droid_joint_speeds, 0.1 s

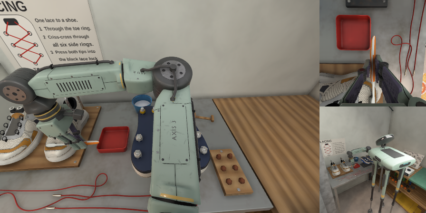R joints 4 112 -85 108 112 -99 5, 515 323 94, 5 -19 -98, -99 -17 -1, 11. Torso joints 600. Base. Head 6 40. Camera 241 9 519, 76 8 -64, 10 -99 0

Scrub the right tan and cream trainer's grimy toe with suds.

[0.02, 0.01, 0.01, 0.02, 0.01, 0.00, -0.02, 1.00, -0.004, 0.000, 0.000, 0.00, 0.00, 0.00]
